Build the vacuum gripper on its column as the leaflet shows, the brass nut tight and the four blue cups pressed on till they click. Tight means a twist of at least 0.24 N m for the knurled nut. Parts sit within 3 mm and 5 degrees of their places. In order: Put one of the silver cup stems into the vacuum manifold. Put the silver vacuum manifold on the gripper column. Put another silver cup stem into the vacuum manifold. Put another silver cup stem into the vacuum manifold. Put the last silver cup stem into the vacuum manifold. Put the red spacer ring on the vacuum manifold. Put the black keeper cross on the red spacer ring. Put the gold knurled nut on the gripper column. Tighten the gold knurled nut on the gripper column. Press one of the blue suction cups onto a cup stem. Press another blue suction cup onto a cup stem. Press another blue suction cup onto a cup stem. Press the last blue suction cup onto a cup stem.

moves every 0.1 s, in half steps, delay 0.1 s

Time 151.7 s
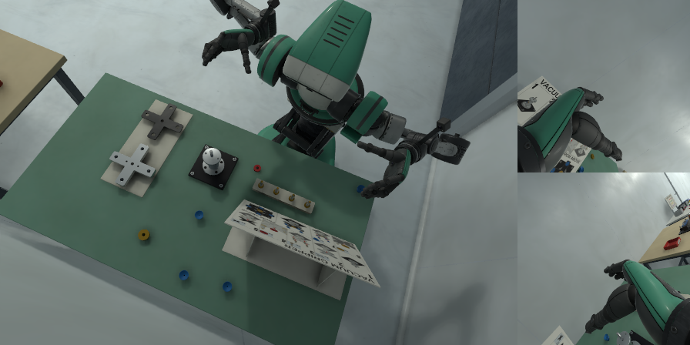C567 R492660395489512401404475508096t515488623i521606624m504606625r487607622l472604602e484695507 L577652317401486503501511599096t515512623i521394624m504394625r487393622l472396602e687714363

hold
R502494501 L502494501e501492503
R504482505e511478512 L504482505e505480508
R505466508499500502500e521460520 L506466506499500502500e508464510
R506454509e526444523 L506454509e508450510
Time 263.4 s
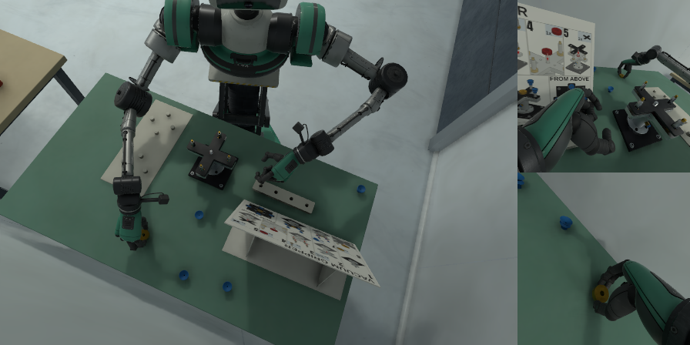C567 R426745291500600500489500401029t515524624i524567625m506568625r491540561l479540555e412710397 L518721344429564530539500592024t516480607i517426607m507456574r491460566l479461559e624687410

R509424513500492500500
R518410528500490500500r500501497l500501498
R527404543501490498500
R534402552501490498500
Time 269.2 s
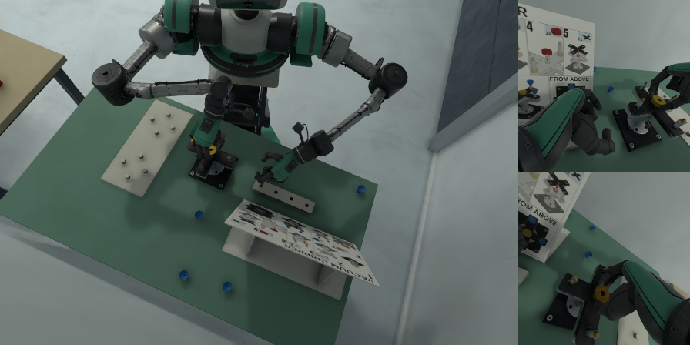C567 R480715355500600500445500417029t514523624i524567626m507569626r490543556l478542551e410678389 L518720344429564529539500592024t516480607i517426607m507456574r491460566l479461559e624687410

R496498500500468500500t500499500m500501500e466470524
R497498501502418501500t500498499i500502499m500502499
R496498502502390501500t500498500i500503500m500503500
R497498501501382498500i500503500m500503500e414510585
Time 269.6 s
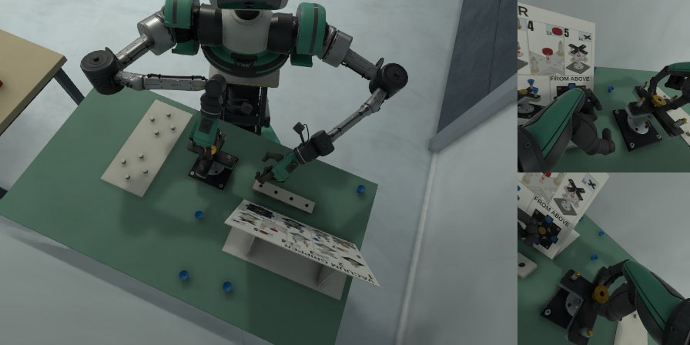C567 R479715355499600501486501401034t514521624i524569625m506571625r490543556l478542551e400675397 L518720344429564530539500592024t516480607i517426607m507456574r491460566l479461559e624687410

R499500502499380497500t500499500i500503500r500499501l500500501
R500498500499382497500t501500500i500503500r500498503l500499503
R500498500499386497500m500501500r500497504
R498498499499390497500r500499506l501498505
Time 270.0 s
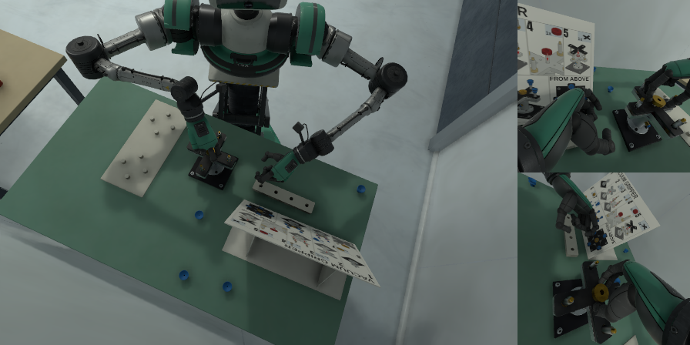C567 R479715355499600501564502423038t514520624i524573625m506573625r490541559l478541553e388677411 L518720345429564529539500592024t516480607i517426607m507456574r491460566l479461559e624687410

R498498499499390497500i500501500l500499503
R501498498499390497500r500500504l500500503e519512474
R501498498499386497500l500500503
R501498498501384498500m500499500r500500503l501499503
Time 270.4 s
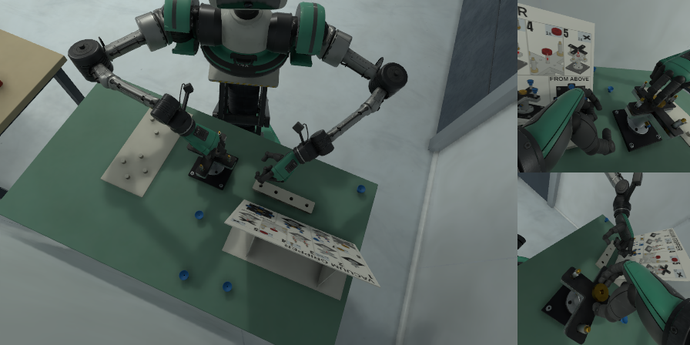C567 R479714355499600500600501490039t515520624i524574625m506573625r490540564l478540557e392680406 L518720344429564529539500592024t516480607i517426607m507456574r491460566l479461559e624687410

R502498501501382498500t500505500i500496500m500495500
R502498501501382498500e573506428
R502498501501412498500t500505500i500496500m500495500
R500498500502456501500t500504500i500496500m500500499
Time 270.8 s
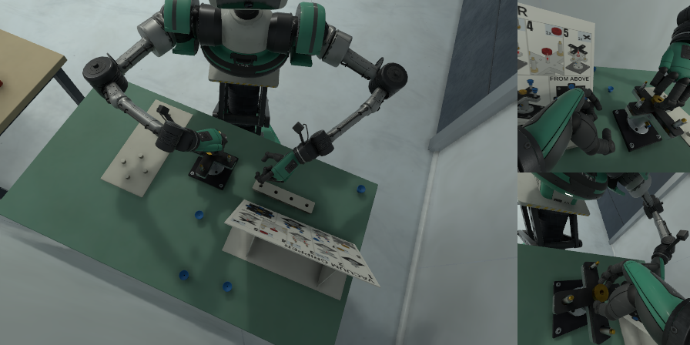C567 R479714355501600500578500562032t515523624i524570625m506570626r490540566l479539559e404682394 L518721344429564530539500592024t516480607i517426607m507456574r491460566l479461559e624687410

Rt500503499i500499500m500498499r500500499
Rt501507498i499497499m500496498r500500497l500501498
Rt501510498i499495499m500494499l501500497
R500500500t502511498r500500497l501500497
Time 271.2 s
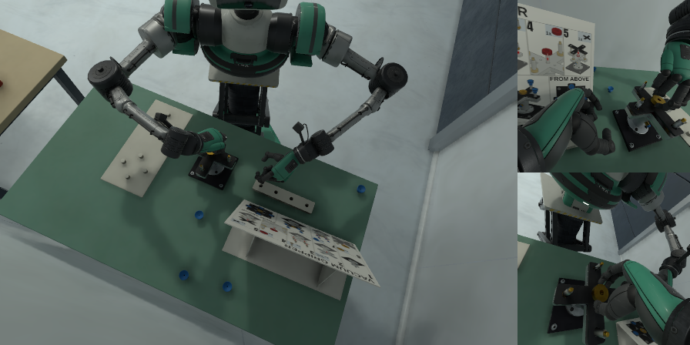C567 R479714355500600500575500566030t515525624i524570625m506569625r490540564l479539558e406682392 L518720344429564529539500592024t516480607i517426607m507456574r491460566l479461559e624687410

R500500500500510500500t502511498i499494499r500500497l501500497
R499500502500550500500t501507499i499496499m500496499
R499500502499592502500t501508498r500500497l500500498
R499500502500612500500t501507498l500500498e428488570
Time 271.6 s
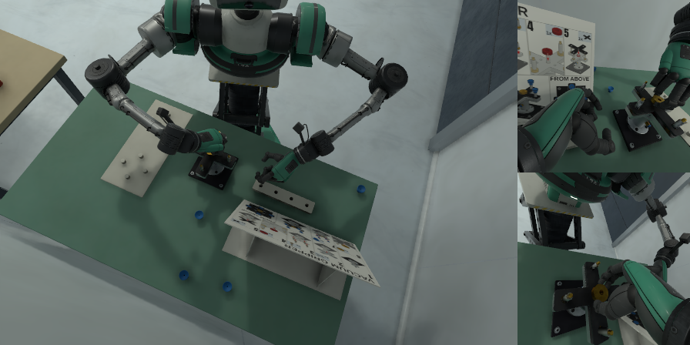C567 R479714355499600500592501538030t515525624i523570625m506569625r491540561l479539555e399683398 L518721344429564530539500592024t516480607i517426607m507456574r491460566l479461559e624687410

R498500499498616499500t501509498r499500497l500500498
R498500499498614499500t501510498i500495499m500495498l500501498
R500500500498612499500t501511498m500494498r500501498
R500500500498610499500i499494499l500501499
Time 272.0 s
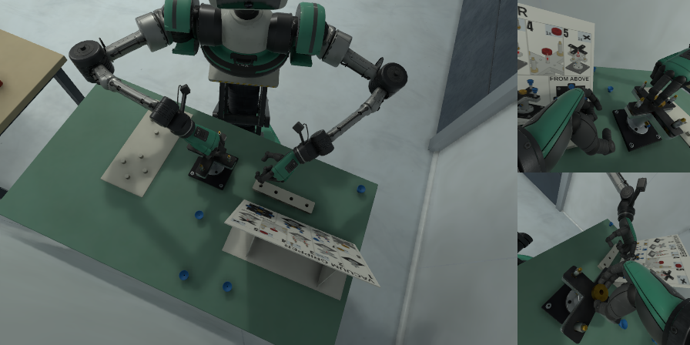C567 R479714355499600500591501460029t515525624i524570625m507569625r490540558l479540552e389679410 L518720345429564530539500592024t516480607i517426607m507456574r491460566l479461559e624687410

R500500500498608499500r500501499l500501499
R501500498500608500500r499501499e511482483
R501500498500610500500
R499500497498612499500
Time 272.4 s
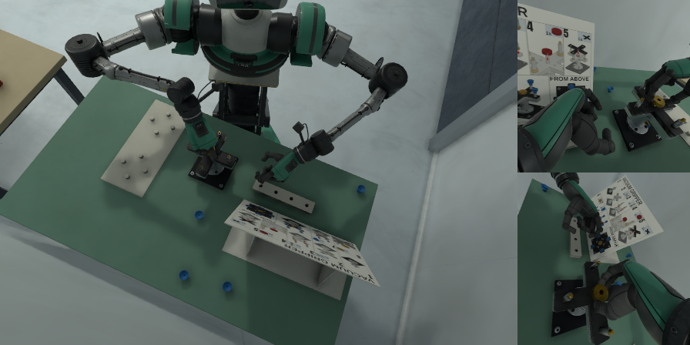C567 R479714355500600501538501407029t515525624i524569625m507569625r490541557l478541551e390676408 L518720345429564529539500592024t516480607i517426607m507456574r491460566l479461559e624687410

R499500497498614499500m499495499r500502499l500501500e566480425
R501500498499616502500e582470417
R501500498501616503500i500496499m500496499e593446423
R501500498501586503500t501505499i500498499m500499499r500499500e571444450
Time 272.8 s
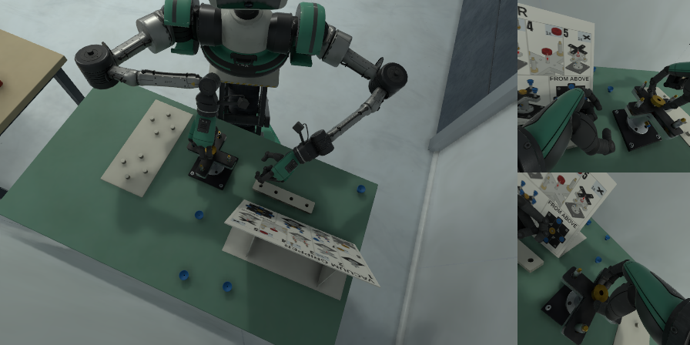C567 R479715355501600500458500409029t514524624i523569625m506568625r490543556l478542551e405669393 L518720345429564529539500592024t516480607i517426607m507456574r491460566l479461559e624687410

R498498499501542503500t501500500i500501500m501500500l500499500e539458479
R496500500501482503500t501499500i500502500m500501500e489472514
R496500500502426501500t501499500i500502500m500502500
R497500501502394501500t501499500i500503500m500503500
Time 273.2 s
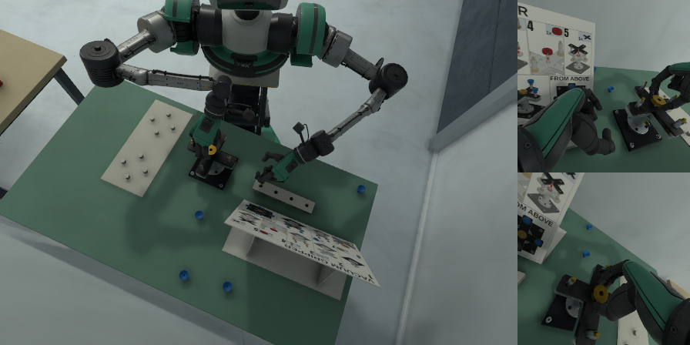C567 R479715355500600500463500407033t514521624i524570625m506569625r490542556l478541551e404663395 L518721344429564530539500592024t516480607i517426607m507456574r491460566l479461559e625687410

R499500502502384501500t500498500i500503500m500503500
R499500502500382500500
R500500500501384498500t500499500m500502500r500499502l501500501
R500498500501390498500r500499506l501499503e464516550
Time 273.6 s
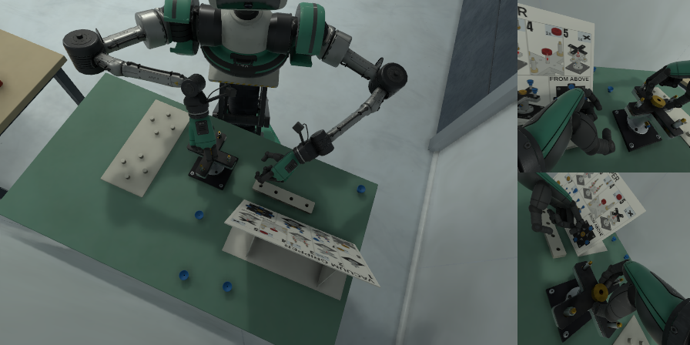C567 R479715355499600500542501409038t515520624i524573625m506573625r490541557l478541551e390670409 L518720344429564529539500592024t516480607i517426607m507456574r491460566l479461559e625687410

R500498500501394498500l501497504
R498498499499396497500l500499505
R499500497502394497500r500500502
R501498498502392497500r500500502l500501503
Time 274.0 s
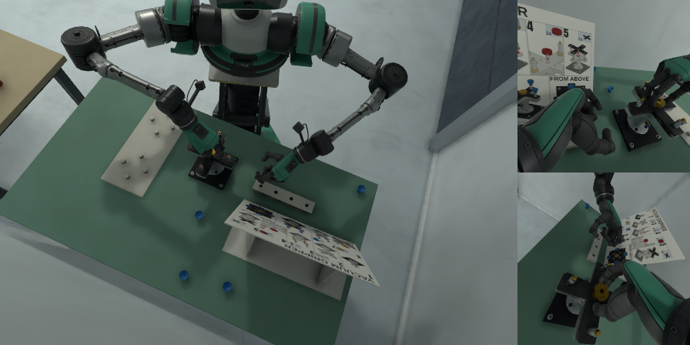C567 R479715355498600500593502462039t515520624i524574625m507573625r490541562l478539557e388673411 L518720345429564529539500592024t516480607i517426607m507456574r491460566l479461559e624687410

R503498499502388497500r500500502
R503498499501384498500t500504500i500498500m500497500r500500503l501499502e553514434
R502498501501382498500t500505500i500496500m500495500
R502498501501392498500t500505500m500499500
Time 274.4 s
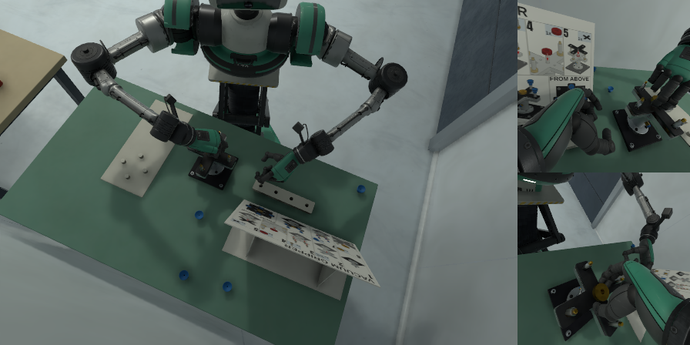C567 R479715355499600499591501541034t515523624i524572625m506572626r490541566l479539559e398676398 L518720344429564529539500592024t516480607i517426607m507456574r491460566l479461559e624687410

R502498501503434499500t500505500i500496500m500501500
R500498500t501500500i500501500m500499500
R500498500500496500500t500505499i500499500m500496499r500500499
Rt500509497i499496499m500493498r500500497l500500498
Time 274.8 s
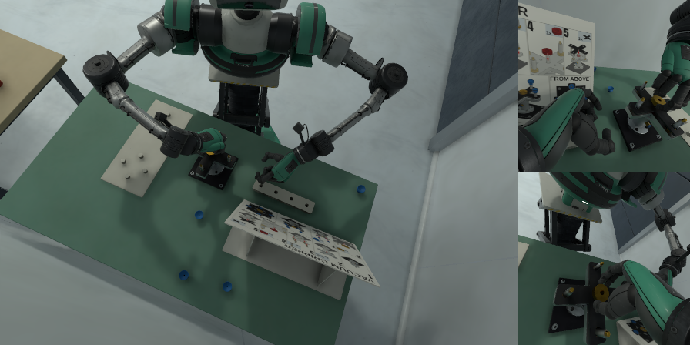C567 R479715355500600500575500566032t515525625i524571625m506571626r490541566l479539560e404677393 L518721344429564529539500592024t516480607i517426607m507456574r491460566l479461559e624687410

Rt500511497l501500497
R500498500502512501500t500508498i500497499r500500497e491492506
R500498500500552500500r500500497l501501497
R499500502500592500500
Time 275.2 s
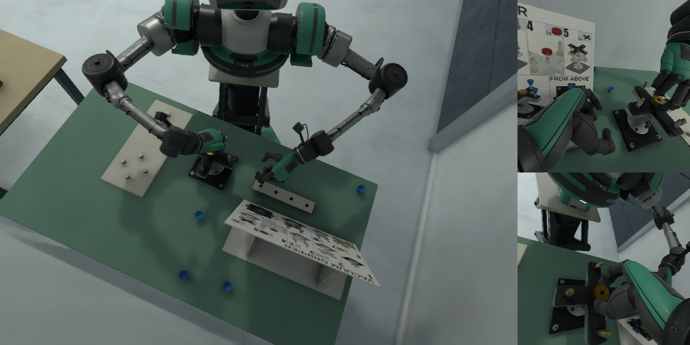C567 R479715355499600500584501554029t515526624i524570625m507570625r490541562l479539556e402677395 L518721344429564530539500592024t516480607i517426607m507456574r491460566l479461559e625687410

R499500502498612499500i499497500r500500497l500500498e431488572
R500500500498614499500t501509498i499496500l500500498
R500498500498610499500t501511498m499494499r500501497l500500498
R498500499498608499500t502512498i499494499m499493499l500501498
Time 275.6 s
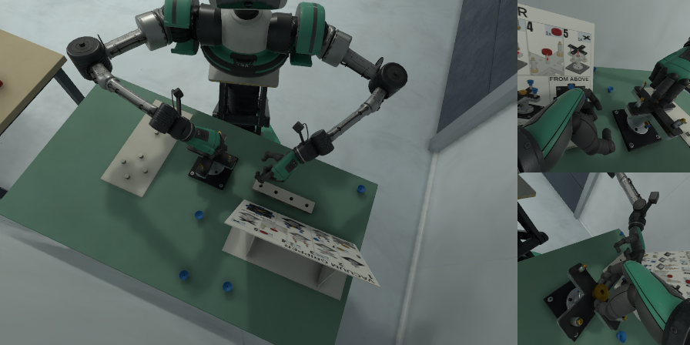C567 R479715355499600500598501478029t515526624i524570625m506570625r490541559l479539553e390674409 L518720345429564529539500592024t516480607i517426607m507456574r491460566l479461559e625687410

R499500497498604499500m500493498r500501498e479476534
R499500497498602499500l500501499
R499500497500604500500t500512497r499501499l500501499
R499500497500608500500
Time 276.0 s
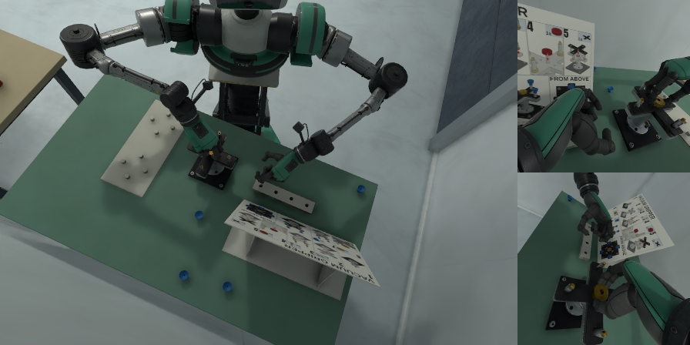C567 R479715356499600500558501418028t516526624i524570625m507569625r490542557l478541552e388669412 L518720345429564529539500592024t516480607i517426607m507456574r491460566l479461559e625687410

R499500497498612499500e544472445
R499500497498616499500
R499500497500616500500
R499500497500616500500e592476421
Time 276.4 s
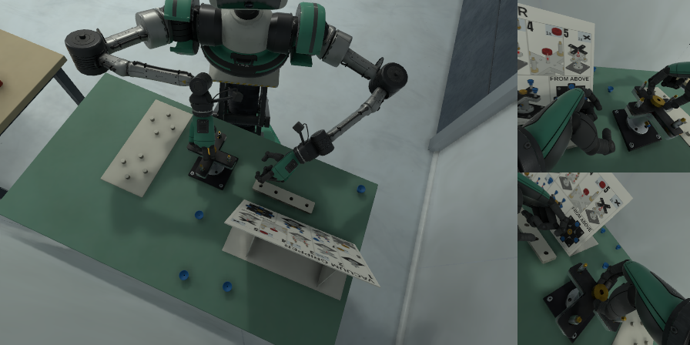C567 R479715356501600500481500402029t516525624i524569625m507569625r490542557l478541551e399665399 L518720345429564529539500592024t516480607i517426607m507456574r491460566l479461559e624687410

R499498497499594502500t500507498i499498499m500498499e581466442
R499498497501552503500t501501500i500501500m500501500e549470471
R498498499501494503500t501500500i500502500e501472506
R498500499502436501500t502500500i500503500m500502500e451490540
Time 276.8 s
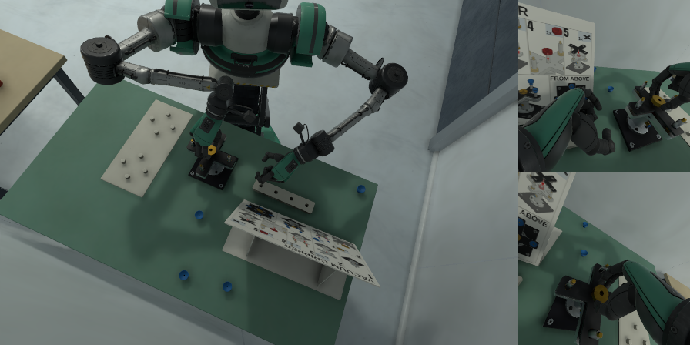C567 R479715355500600499446499416032t514523625i524569625m507570625r490542557l478541551e409659393 L518720344429564530539500592024t516480607i517426607m507456574r491460566l479461559e624687410

R497500501503398499500t501500500i500503500m500503500
R497502501502384501500t500499500i500503500m500503500
R498498499500384500500t499498499
R500500500500388500500m500501500
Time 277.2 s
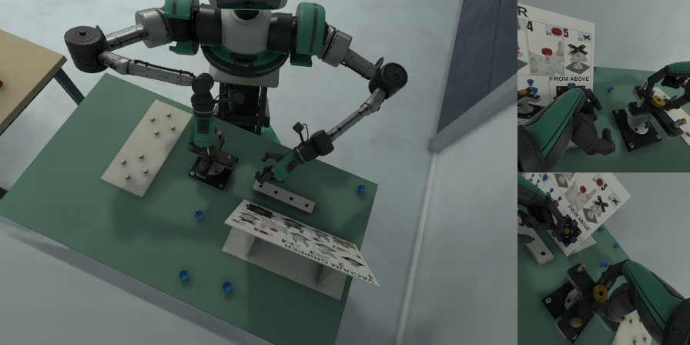C567 R479715355499600500518501402037t516521625i524573625m507573625r490542557l478541551e393664406 L518720344429564529539500592024t516480607i517426607m507456574r491460566l479461559e624687410

R500500500501392498500t500499500
R500500500501396498500r500499502l500499502
R500498500502398497500r500499504l500499503e491518511
R500498500502398497500t499500500
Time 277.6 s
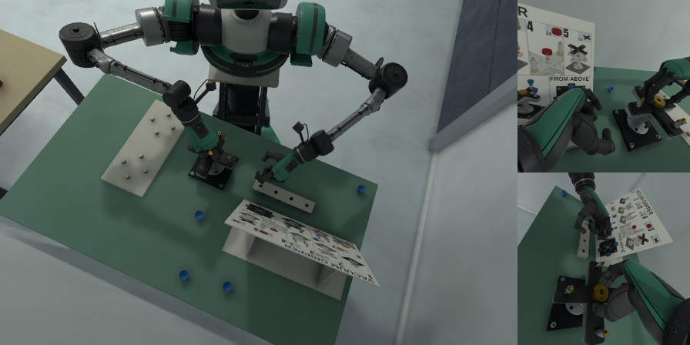C567 R479715355498600501580502440038t516520625i524573625m507573625r490541559l478540553e388669412 L518720345429564529539500592024t516480607i517426607m507456574r491460566l479461559e625687410

R501496498500398496500r501498504l501499505
R503498499502394497500r500499505
R501498498502388497500t500501500l501499504e545514439
R503498499502384497500t500505500i500496500m500495500r500501503
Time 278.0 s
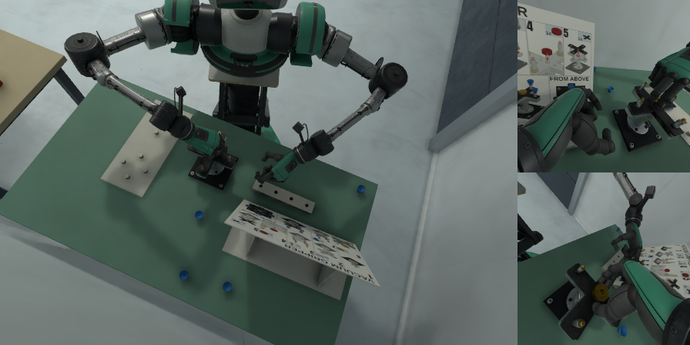C567 R479715355499600500599501510038t515520624i524573625m507573625r490540564l479539558e393673404 L518721345429564529539500592024t516480607i517426607m507456574r491460566l479461559e624687410

R503498499501382498500
R502498501501410498500t500505500i500496500m500495500r500500501e561504444
R502498501501456498500t500504500i499501500m500501500
Rt500503499i499499500m500499499
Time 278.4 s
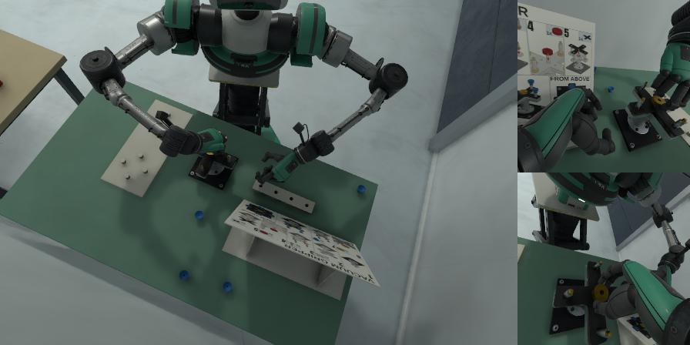C567 R479715355500600500576500565032t516524625i524570625m506570626r490540566l479539559e404674394 L518720344429564529539500592024t516480607i517426607m507456574r491460566l479461559e624687410

Rt500508498i499496499m500496498r500500498l500501499
Rt500510497i500495499m500494498r500500497l501500497
R500498500502528501500t500507498i500497499m500495499r500500497l501500497
R500498500500574500500t500508498i500497499r500500497l501500497
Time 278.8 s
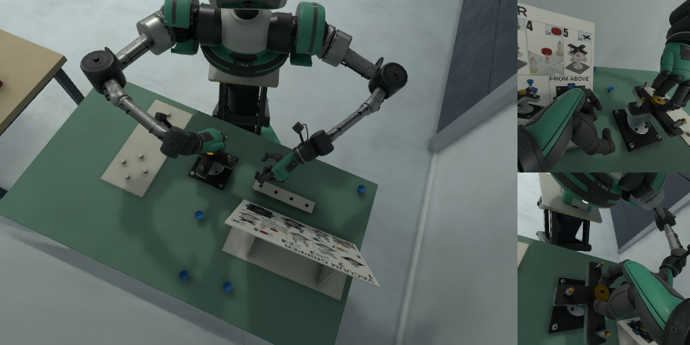C567 R479715355499600500580500560030t515525624i524569625m507570625r490540563l479539557e403674394 L518721344429564530539500592024t516480607i517426607m507456574r491460566l479461559e624687410

R500500500498606499500r500500497e433490566
R499500502498614499500r500500497l500500498
R500498500500612500500t501510498i499496499m499494498r500500497l500500498
R501498498500606500500t502511498i499495499m499493498l500501498
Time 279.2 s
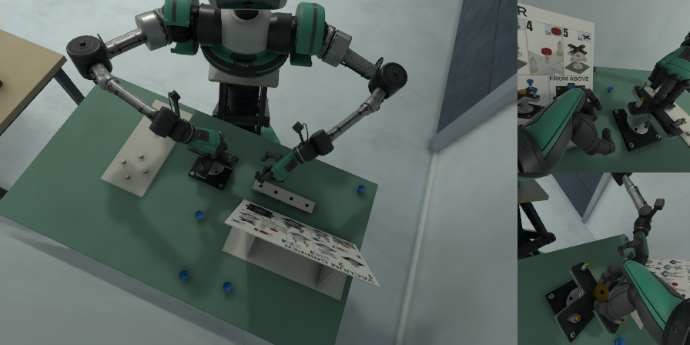C567 R479715355499600501599501488029t515525624i524569625m507570625r490540560l479539554e391672408 L518720345429564529539500592024t516480607i517426607m507456574r491460566l479461559e625687410

R499500497498602499500r500501498l500501498e477474540
R498500499498600499500r500501498l500501498
R498498499498598499500t500512497
R499500497499600502500r500501499l500501499
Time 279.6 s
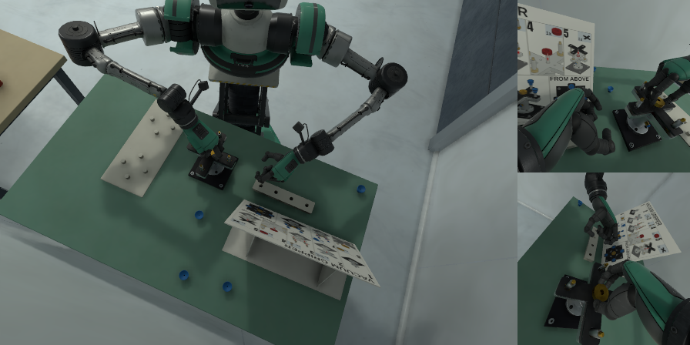C567 R479715356500600501567501426029t516526624i524569625m506570625r490541557l478540552e388667413 L518720345429564529539500592024t516480607i517426607m507456574r491460566l479461559e625687410

R499500497499604502500
R499498497498610499500
R499498497498614499500t499512497r499501499
R499498497499616502500
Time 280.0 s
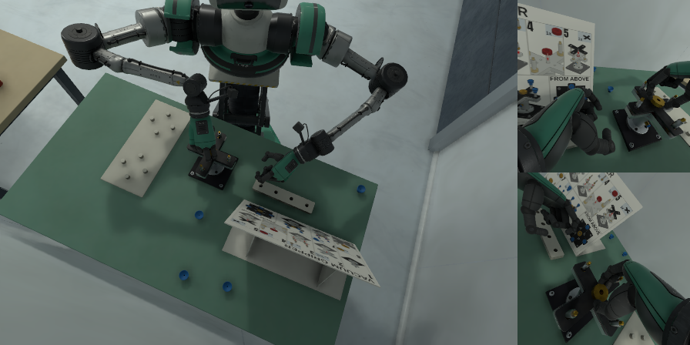C567 R479715356501600501497501400029t515525624i524569625m506569625r490542557l478541551e396662403 L518720345429564529539500592024t516480607i517426607m507456574r491460566l479461559e625687410

R501498498499614502500t500511498m500496499e595470423
R501498498499586502500t501505499i500498500m500499500e573472447
R499498497501542503500t502500500i500501500m500501500r501500500
R498500499502482501500t502500500i500502500m500502500
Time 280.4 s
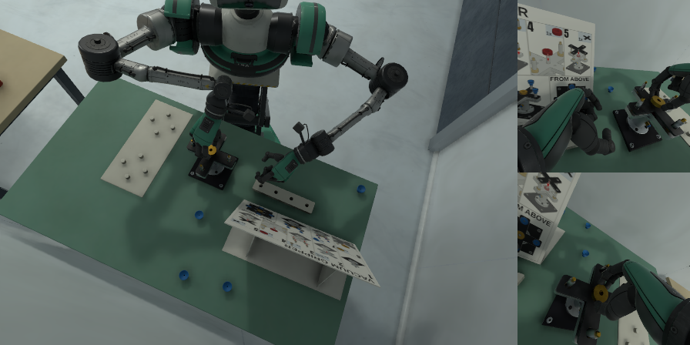C567 R479715355500600499442499419031t513523624i524569625m506568625r490542556l478541551e410658392 L518721344429564530539500592024t516480607i517426607m507456574r491460566l479461559e624687410

R498500499503426499500t502500500i500503500m500503500e439508545
R497502501503392499500t501499500i500503500m500503500
R497500501502382501500i500501500
R499500502500384500500e423532577
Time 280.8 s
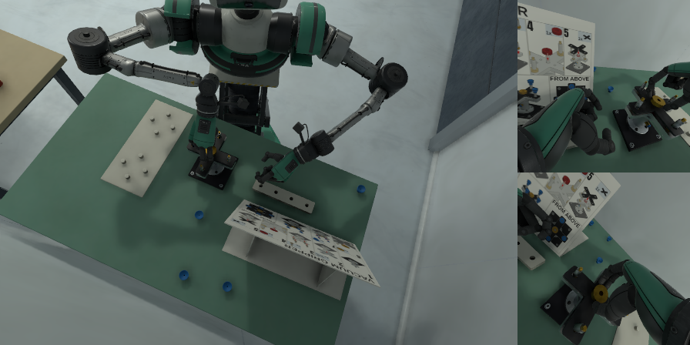C567 R479715355499600501502501400036t516521624i524572625m506572625r491542556l478541551e396662403 L518720345429564529539500592024t516480607i517426607m507456574r491460566l479461559e624687410

R500500500501388498500
R502500501501394498500m500501500r500499502l500499501
R501498498499398497500t500499500i500501500l501498502
R500498500500400496500r499499506l501498505
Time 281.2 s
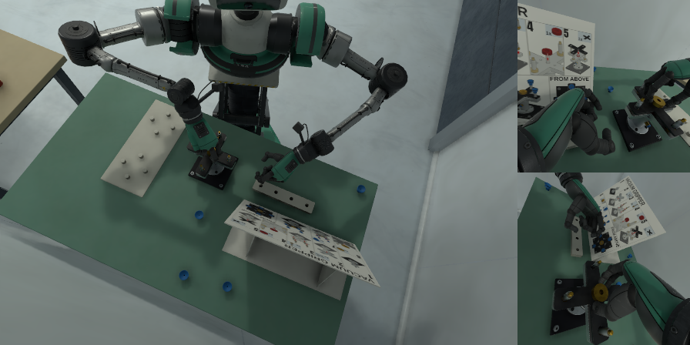C567 R479715355498600500570502429036t515521624i524572625m506573625r491541558l478540552e388667413 L518720344429564529539500592024t516480607i517426607m507456574r491460566l479461559e625687410

R500498500502398497500r499499504
R501498498502396497500
R501498498502392497500r500500502l500500502
R503498499502386497500t500502500m500499500r500500504l500500504
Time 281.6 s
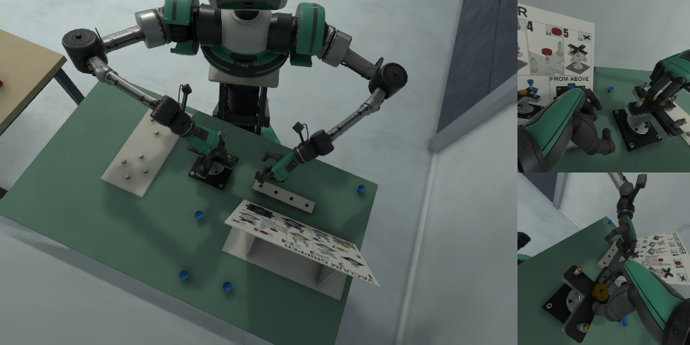C567 R479715355498600500600502494038t515520624i524573625m506573625r490540562l479539557e391672407 L518721344429564529539500592024t516480607i517426607m507456574r491460566l479461559e625687410

R503498499501384498500t500505500i500496500m500496500r500500504l500500503
R503498499501386498500m501500500
R502498501501420498500t500505500i500500501
R502498501503464499500t500504500i499502500
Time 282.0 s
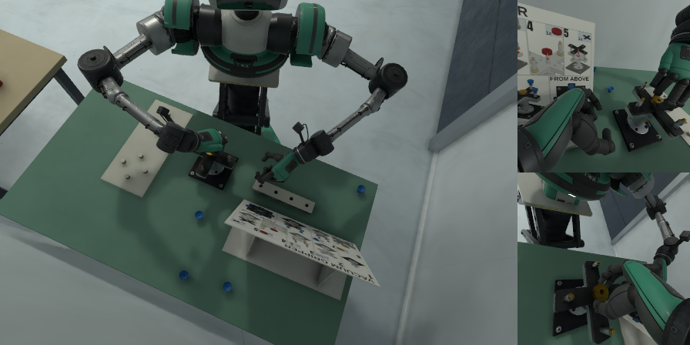C567 R479715355500600500578501563032t516524625i524571625m507572625r490540566l479539560e403676394 L518721344429564530539500592024t516480607i517426607m507456574r491460566l479461559e625687410

Rt500503499i499499500m500498500
Rt500508498i499496499m499495499r500500498l500500498
R502500501500504500500t500509498i500495499r500500497l501500497
R502500501500538500500m500496499r500500497e473492524
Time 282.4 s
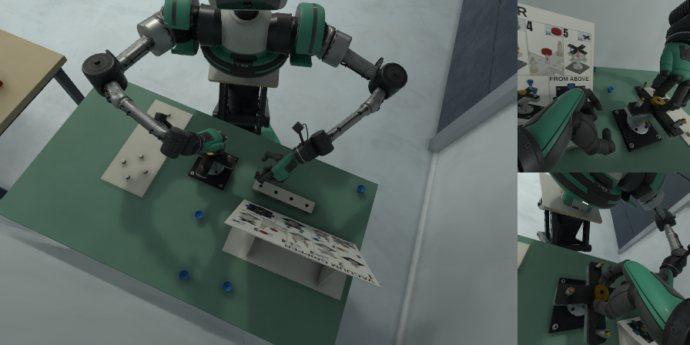C567 R479715355500600500576500565030t516525624i523570625m506571625r490540564l479539558e404676393 L518720344429564529539500592024t516480607i517426607m507456574r491460566l479461559e624687410

R502500501500582500500t500509498m500496499r500500497l501501497
R499500502498608499500t500510498r500500497
R499500502498614499500r500500497l500500498e436486573
R500500500498612499500t501511498i499496500m500495499r500500497l500500498
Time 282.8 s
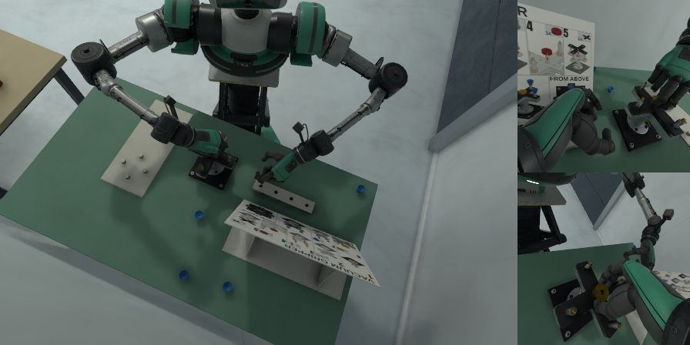C567 R479715355499600500600501503029t515526624i524570625m506571625r490540561l479540555e393674405 L518720345429564530539500592024t516480607i517426607m507456574r491460566l479461559e624687410

R501500498500608500500t502512497i499495499l500500498
R501500498500604500500m500494498r500501497l500501498
R501500498498604499500l500501498e490472520
R501500498498604499500
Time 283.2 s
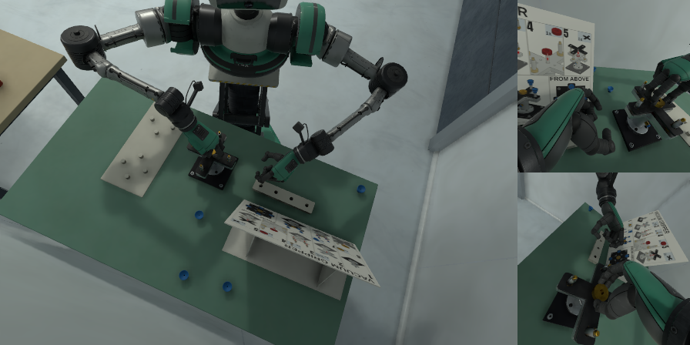C567 R479715355499600501575501434029t515526624i524570625m506570625r490541557l479540552e388669413 L518720345429564529539500592024t516480607i517426607m507456574r491460566l479461559e624687410

R499500497498604499500
R499500497500606500500m500495499r500501499l500501499
R500500496499610502500e556468433
R500500496499614502500
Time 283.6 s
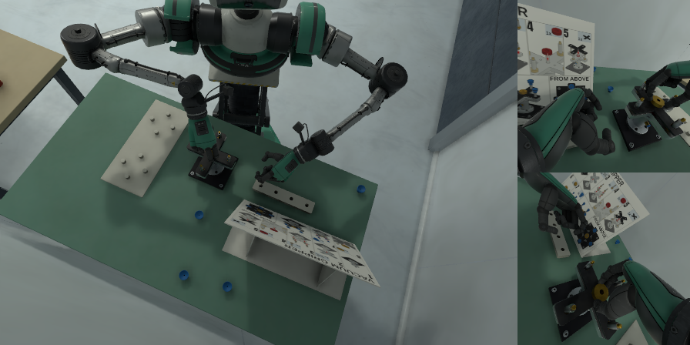C567 R479715356500600501510501401029t516526624i524570625m507570625r490542556l478542551e394664405 L518720345429564529539500592024t516480607i517426607m507456574r491460566l479461559e624687410

R499498497499618502500r499502499
R499498497499608502500t501509498i499497500m500497499r500501500e590468431
R499498497499570502500t500503500i500499500m500499500e562468461
R498498499501520503500t501500500i500501500m500501500r500499500e524474492
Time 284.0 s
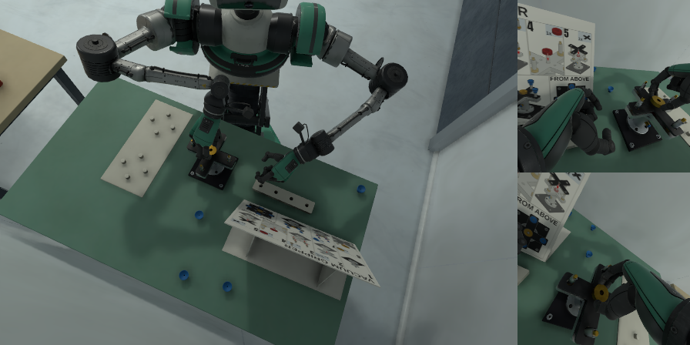C567 R480715355501600499444500417030t514524624i524569625m507570625r490543556l478542551e410658392 L518720344429564530539500592024t516480607i517426607m507456574r491460566l479461559e624687410

R497500498502458501500t501500500i500502500m500502500r500499500
R497502498502410501500t501499500i500503500m500503500
R496502500502388501500t500499500i500503500e411524574
R497500501502384501500i500501500
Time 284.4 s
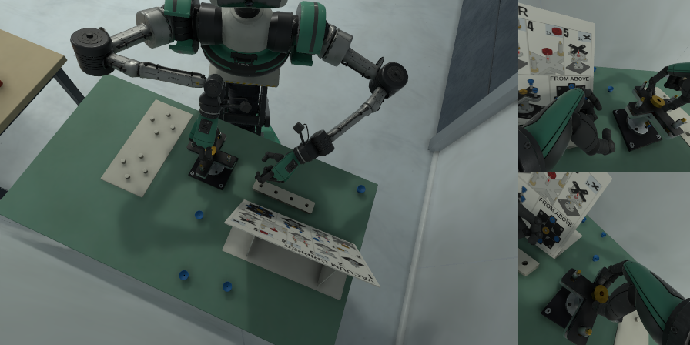C567 R479715355500600501490501400036t516521625i524572625m507573625r490542556l478542551e399660401 L518721344429564530539500592024t516480607i517426607m507456574r491460566l479461559e624687410

R499498502500386500500t500500499
R499500502501390498500
R500500500501396498500t500499500r500499502l500499501
R501498498499400497500i500501500r500499506l501498505
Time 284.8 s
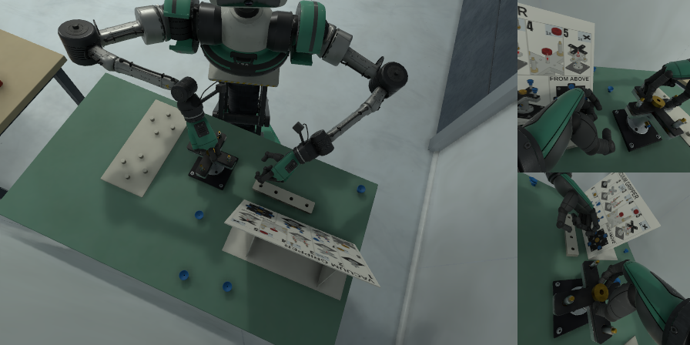C567 R479715355498600501563502422036t516521624i524572625m507573625r490541557l478541551e388666412 L518721345429564529539500592024t516480607i517426607m507456574r491460566l479461559e624686410

R501498498499400497500l500499504
R498498499502398497500l500499503
R500498500502396497500r500500502l501498503
R503498499501390498500i500501500r500500502
